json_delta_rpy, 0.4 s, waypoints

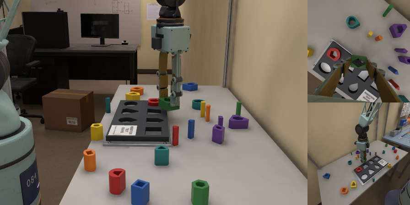R 569 185 87, 1 3 -100, 49 -87 -2, 63. Base. Camera 519 -852 378, 0 96 -29, 100 1 1

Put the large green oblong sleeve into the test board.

{"arm": {"position": {"x": -38.9, "y": -122.9, "z": 2.2}, "rotation": {"roll": -1.4, "pitch": 0.4, "yaw": -26.6}, "grip": 0.30}}
